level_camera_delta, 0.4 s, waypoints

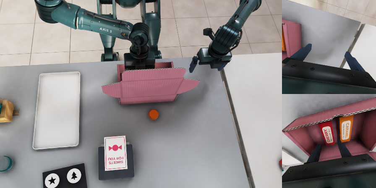R 31 778 386, 2 94 -33, 100 1 9, 54. L 305 764 438, 0 100 0, 99 0 10, 110. Base. Camera 1635, 5 92 39, 100 -5 0

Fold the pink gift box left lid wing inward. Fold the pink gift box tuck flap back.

R483441501499463498500 L500495500 B500500500
